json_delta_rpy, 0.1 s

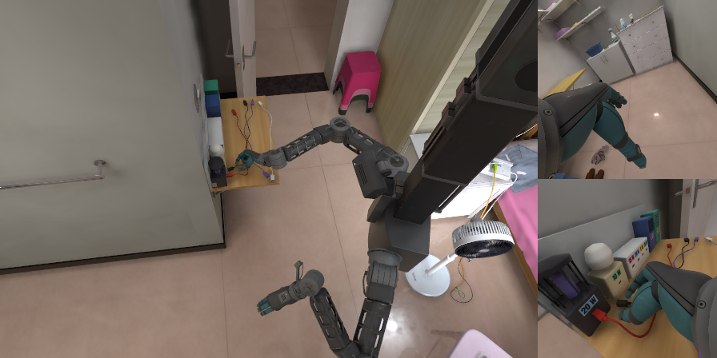R 738 -148 859, 59 45 -67, 61 -79 0, 13, tips 15 27 124, 15 67 125, 6 44 74, -10 40 66. L 414 422 899, 17 -1 -99, -74 -66 -12, 96, tips 15 12 123, 21 -106 124, 4 -106 125, -13 -107 122. Base. Camera 371 719 2357, 12 -48 -87, -96 -27 1

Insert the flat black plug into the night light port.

{"right": {"position": {"x": 6.7, "y": -1.3, "z": -4.6}, "rotation": {"roll": 0.2, "pitch": 0.1, "yaw": 0.5}, "grip": 0.14}}
